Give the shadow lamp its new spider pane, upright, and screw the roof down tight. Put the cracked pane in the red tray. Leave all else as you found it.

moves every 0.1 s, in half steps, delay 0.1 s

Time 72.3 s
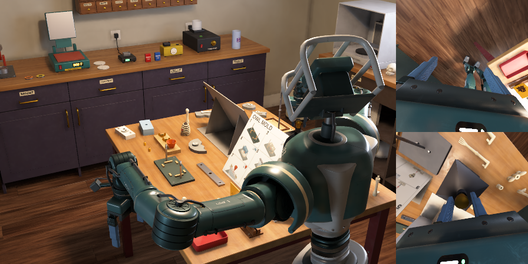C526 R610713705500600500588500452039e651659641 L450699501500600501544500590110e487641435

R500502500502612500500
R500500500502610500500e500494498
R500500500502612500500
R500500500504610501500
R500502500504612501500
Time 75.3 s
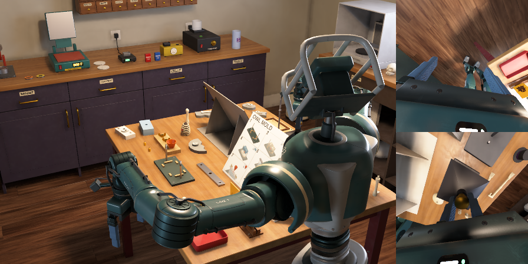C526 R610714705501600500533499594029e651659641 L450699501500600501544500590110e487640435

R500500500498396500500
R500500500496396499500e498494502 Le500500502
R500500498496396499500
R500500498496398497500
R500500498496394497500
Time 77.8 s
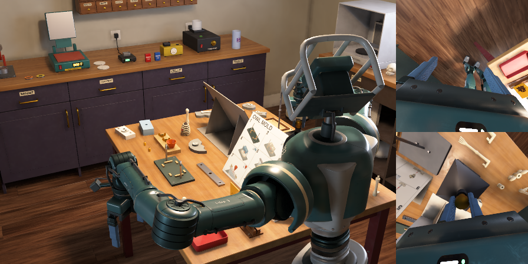C526 R610714705500600500598500479029e651659641 L450699501500600501544500590110e487641435

R502494500498440498500
hold
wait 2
R500500500500500500500
hold
hold
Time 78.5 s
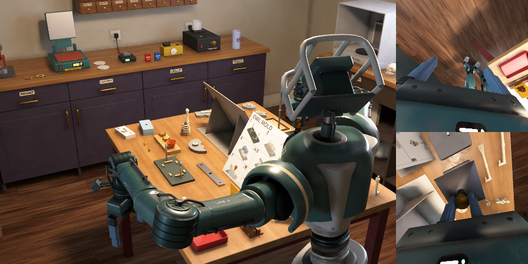C526 R610714705500600500597500526029e651660641 L450699501500600501544500590110e487641435

L500500500
R500498500500506500510
R502496500500516498500
R502494500500538498500
R500496500502572500500
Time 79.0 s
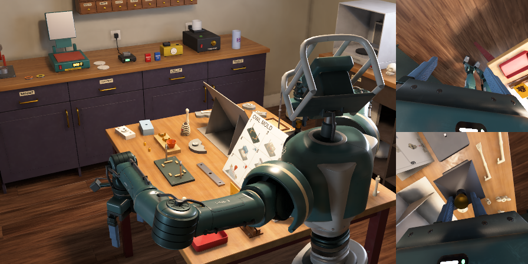C526 R610713705501600500599499512039e651659641 L450699501500600501544500590110e487641435

R498500502502600500500
R500502500502608500500
R500500500502610500500
R500500500504612501500
R500500500504612501500
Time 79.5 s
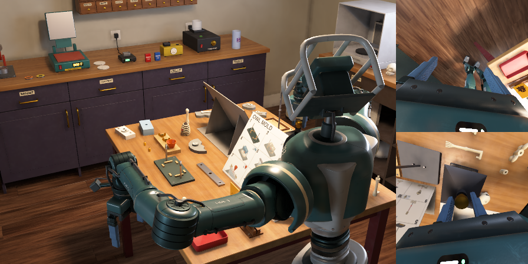C526 R610713705501600500564500423039e651660641 L450699501500600501544500590110e487641435

R500502500502612502500
R500500500502610502500e500494500 Le500500500
R500500500502612500500
R500500500502612500500
R500502500502610500500
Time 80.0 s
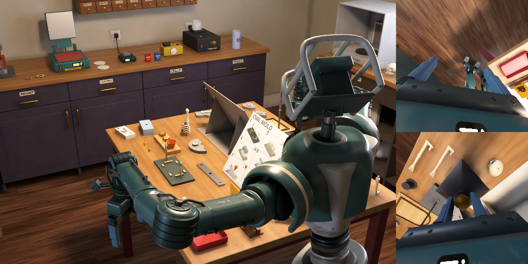C526 R610713705500600500466500406039e651660641 L450699501500600501544500590110e487641435

R500500500502612500500
R500500500502610500500
R500500500502610500500
R500500500502610500500
R500500500502612500500
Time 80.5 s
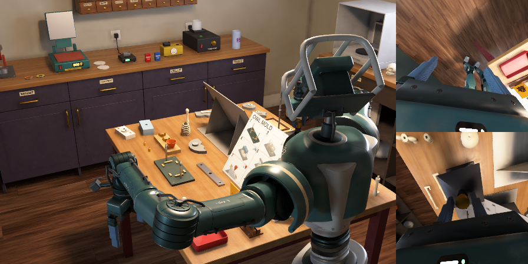C526 R610713705500600500402500482039e651660641 L450699501500600501544500590110e487641435

R500502500502612500500e500494500 Le500500500
R500502500502612500500
R500500500502612500500
R500500500502610500500
R500500500502612500500
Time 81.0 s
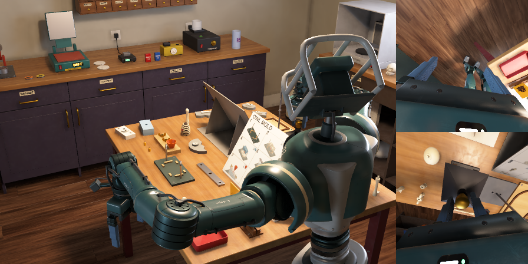C526 R610714705500600500435500576039e651660641 L450699501500600501544500590110e487641435

R500500500502610500500
R500500500502612500500
R500500500502612500500
R500502500502612500500
R500500500502596500500e500494500 Le500502500
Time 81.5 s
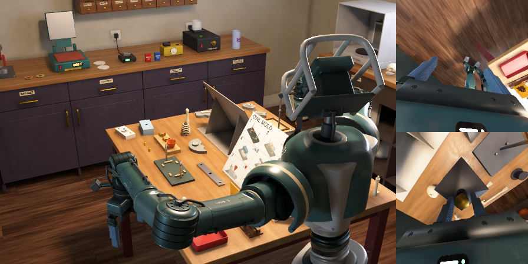C526 R610714705500600500533500594039e651660641 L450699501500600501544500590110e487641435

R500500500500550500500
R500500500500516500500
R500500500500502500500
R500500500
R500500500500494500461
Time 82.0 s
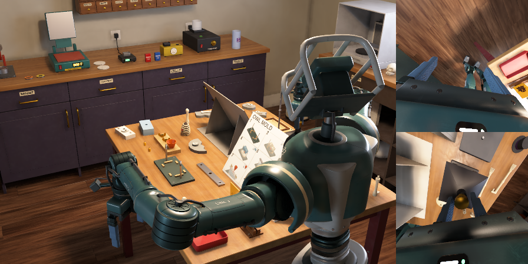C526 R610714705500600500554500584039e651659641 L450699501500600501544500590110e487641435

R500500500500484500500
R500500500500462500500
R500500500498428500500
R500500500498400500500
R500500500498390500500
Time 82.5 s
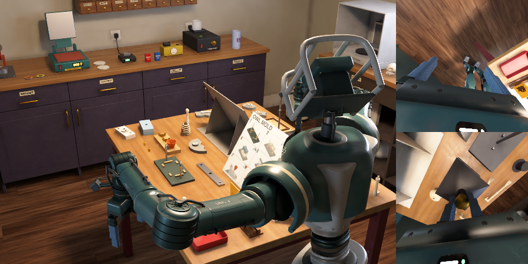C526 R610714705500600500516500599029e651660641 L450699501500600501544500590110e487641435

R500500500498390500500
R500500500496390497500
R500500498496388497500
R500500498496388497500
R500500498496388497500e496494501 Le500500500
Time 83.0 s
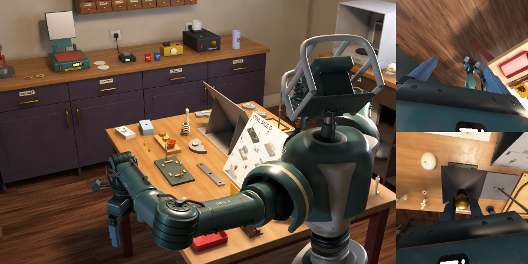C526 R610714705500600501423499564029e651660641 L450699501500600501544500590110e487641435

R500500498496388497500
R500500498496388497500
R502500498496388497500
R502500498496388497500
R502500498498390498500
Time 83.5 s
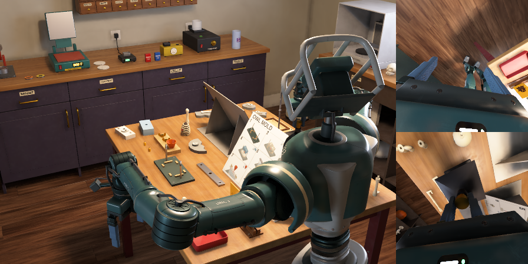C526 R610714705499600500406499466029e651660641 L450699501500600501544500590110e487641435

R502500498498388498500
R502500498498388498500
R502500498498388498500
R502500498498388498500e498494502
R502500500498388498500
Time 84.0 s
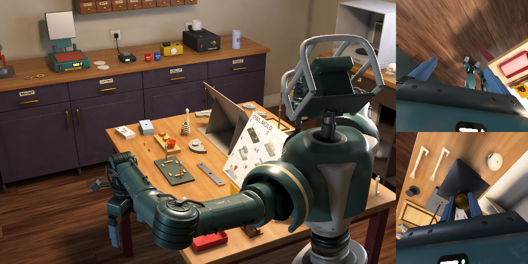C526 R610714705500600500482500402029e651660641 L450699501500600501544500590110e487641435

R502500500498388498500
R502500500496388497500
R502498500496388497500
R502498500496388497500
R502496500496388497500
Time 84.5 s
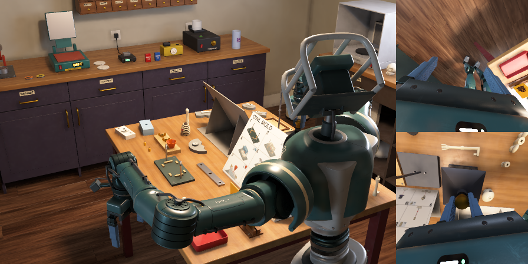C526 R610714705500600501582501443029e651660641 L450699501500600501544500590110e487640435

R502496500496388497500
R502496500496388497500
R502494500498406498500
R502494500500450498500
R502494500500484498500
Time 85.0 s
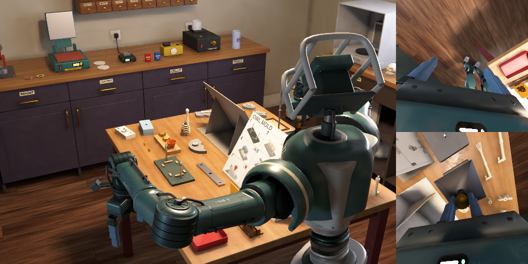C526 R610714705500600500597500524029e651660641 L450699501500600500544500590110e487640435

hold
hold
R500500498500500500500
hold
hold
hold
R500500500500500500500
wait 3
R500498500500514498510
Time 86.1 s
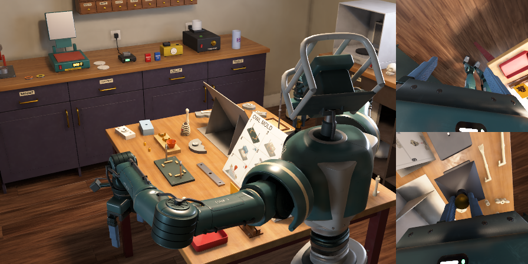C526 R610714705500600500597500526029e651660641 L450699501500600501544500590110e487640435

R502496500500532498500
R502496500502564500500
R500498500502594500500
R500500500502608500500
R500500500502612500500
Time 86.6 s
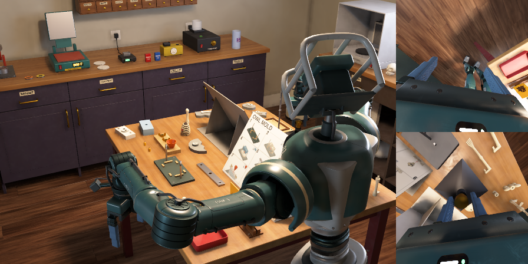C526 R610713705500600500596500471039e651661641 L450699501500600501544500590110e487640435

R500500500502612500500
R500500500502612500500
R498500500502612500500
R498502500502610500500
R500502500502612500500e502494500
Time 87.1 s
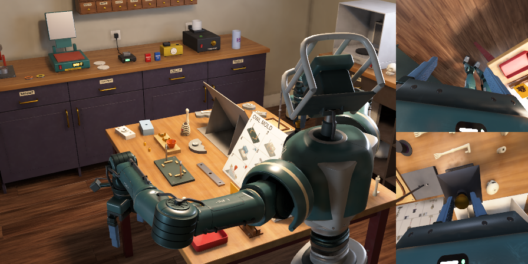C526 R610713705501600500534500406039e650661641 L450699501500600501544500590110e487640435

R500500500504612501500
R500498500504614501500
R500500500502612500500
R502502500502610502500
R500500500502610500500
